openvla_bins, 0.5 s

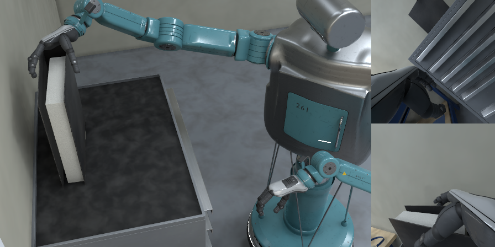R -349 -144 1283, 15 95 -29, -97 10 -20, 96, tips 15 -7 124, 22 108 123, 4 105 125. L 257 267 1477, -32 82 46, 88 7 48, 47, tips 15 -16 124, 21 -78 126, 4 -78 125. Camera 2011, -3 -75 -67

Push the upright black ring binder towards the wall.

161 101 108 108 132 122 249 128 128 128 127 124 129 128 125 128 128 128 128 128 128 128 127 128 128 128 128 128 128 128 128 128
